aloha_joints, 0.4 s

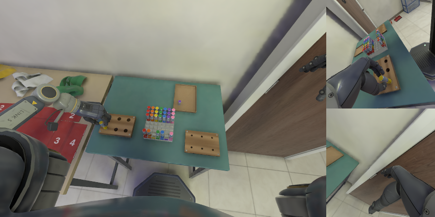R joints 81 75 -54 100 73 -91 8, 451 -419 1211, 0 0 -100, 100 0 0, 96, tips 15 -12 123, 21 106 124, 4 106 125, -13 107 122, -28 104 102. L joints 92 72 -108 94 -72 65 96, 346 326 950, 0 0 -100, -22 98 0, 22, tips 15 -28 124, 24 -65 125, 6 -65 125, -9 -40 66, -21 -39 59. Torso joints 702. Base. Head 7 59. Camera 100 8 1547, 51 6 -86, 12 -99 0
[1.613, 1.250, -1.890, 1.642, -1.260, 1.140, 1.681, 0.22, 0.015, -0.028, 0.124, 0.024, -0.065, 0.125, 0.006, -0.065, 0.125, -0.009, -0.040, 0.066, -0.021, -0.039, 0.059, 1.421, 1.312, -0.941, 1.749, 1.274, -1.583, 0.143, 1.00, 0.015, -0.012, 0.123, 0.021, 0.106, 0.124, 0.004, 0.106, 0.125, -0.013, 0.107, 0.122, -0.028, 0.104, 0.102, 0.702, 0.000, 0.000, 0.000, 0.118, 1.028]

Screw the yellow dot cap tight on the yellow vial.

[1.787, 1.287, -2.009, 1.834, -1.428, 0.780, 2.183, 0.08, 0.015, -0.036, 0.124, 0.024, -0.058, 0.125, 0.006, -0.056, 0.126, -0.009, -0.040, 0.067, -0.021, -0.039, 0.059, 1.416, 1.314, -0.943, 1.745, 1.273, -1.583, 0.144, 1.00, 0.015, -0.012, 0.123, 0.021, 0.106, 0.124, 0.004, 0.106, 0.125, -0.013, 0.107, 0.122, -0.028, 0.104, 0.102, 0.701, 0.000, 0.000, 0.000, 0.117, 1.027]
